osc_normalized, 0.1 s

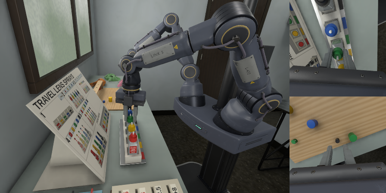R 365 -440 87, 0 -1 -100, -55 -84 1, 27. L 513 8 100, 0 0 -100, -84 54 0, 26. Base. Camera 678 508 410, -38 -85 -37, -92 39 6

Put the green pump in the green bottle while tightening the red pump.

[0.000, 0.000, 0.000, 0.000, 0.000, 0.000, 0.51, 0.001, 0.004, -0.001, 0.000, -0.003, -0.340, 0.71, 0.000, 0.000, 0.000]
